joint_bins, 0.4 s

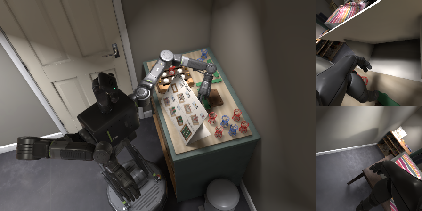R joints -10 146 39 113 -63 59 -125, 398 -174 464, 0 0 -100, 100 0 0, 96, tips 15 -12 123, 21 106 124, 4 106 125, -13 107 122, -28 104 102. L joints 81 114 -99 77 133 -87 -112, 138 627 149, 0 0 -100, -38 92 0, 61, tips 15 -9 124, 24 -85 126, 6 -85 125, -10 -40 66, -21 -39 60. Torso joints 367. Base. Camera 871 -322 1607, -49 37 -79, 68 73 -8

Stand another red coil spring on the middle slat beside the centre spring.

129 128 128 129 128 128 128 255 128 128 128 128 128 128 128 128 128 128 128 128 128 128 128 126 69 131 100 122 117 108 161 128 128 128 128 128 128 128 128 128 128 128 128 128 128 128 128 128 128 128
